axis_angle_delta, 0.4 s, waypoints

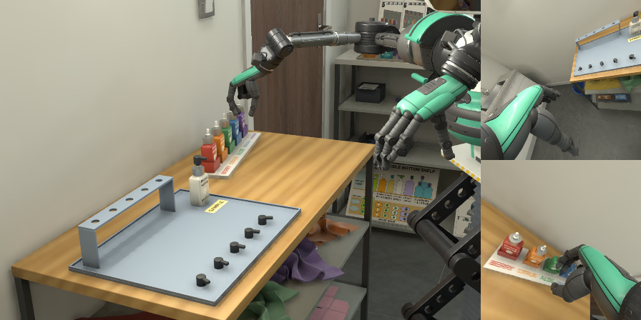R 523 -424 146, 0 -1 -100, 79 -61 1, 30, tips 15 25 124, 23 70 125, 6 69 125, -10 40 66, -22 39 60. L 370 363 274, 0 0 -100, -100 0 0, 96, tips 15 12 123, 21 -106 124, 4 -106 125, -13 -107 122, -28 -104 102. Base. Camera 797 1288 636, -14 -93 -34, -99 16 -3

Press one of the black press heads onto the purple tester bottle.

right position: 0.9 11.0 -1.9; rotation: 0.03 0.00 1.00 25.3; gripper: 3.0; thumb: 0.0 0.0 0.0; index: 0.0 0.0 0.0; middle: 0.0 0.0 0.0; ring: 0.0 0.0 0.0; little: 0.0 0.0 0.0
left position: 0.0 0.0 0.0
base: 0.0 0.0 0.0
